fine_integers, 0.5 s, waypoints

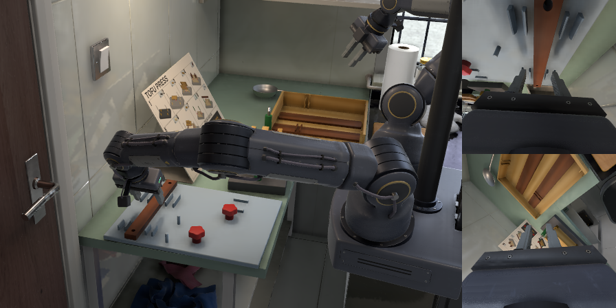R 252 -432 1115, 50 -16 -85, -68 54 -50, 29. L 620 173 865, 5 -54 -84, 100 10 -1, 53. Base. Camera 2 1231 1598, 32 -84 -45, -93 -37 3
25174,-43161,111458,-12293,23984,-5394,2881,62002,17282,86470,17928,19856,-5334,5260,0,0,0

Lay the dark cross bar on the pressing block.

25174,-43150,111461,-12285,23979,-5385,2881,62315,15340,83553,17924,19859,-5332,5260,-9,14,-3
